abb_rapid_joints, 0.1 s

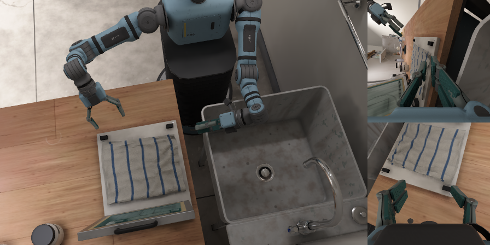R joints 42 74 99 91 -97 0, 415 -423 121, 54 27 -80, 31 -95 -11, 99. L joints 62 -12 60 61 -103 43, 499 -83 79, -9 -90 -43, -17 44 -88, 10. Torso joints 164. Camera 909 -213 1276, -35 5 -94, 18 98 -1
T_ROB_R: MoveAbsJ [41.9,74.4,99.3,91.2,-97.3,0.1], vmax, fine, tool0;
T_ROB_R: g_MoveTo 99.0;
T_ROB_L: MoveAbsJ [62.0,-11.6,60.3,61.4,-102.8,42.9], vmax, fine, tool0;
T_ROB_L: g_MoveTo 10.1;
Set_torso [164.2];

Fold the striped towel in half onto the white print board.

T_ROB_R: MoveAbsJ [41.8,74.4,99.2,91.2,-97.2,0.0], vmax, fine, tool0;
T_ROB_L: MoveAbsJ [63.5,-15.4,55.2,58.9,-98.1,34.5], vmax, fine, tool0;
T_ROB_L: g_MoveTo 6.5;
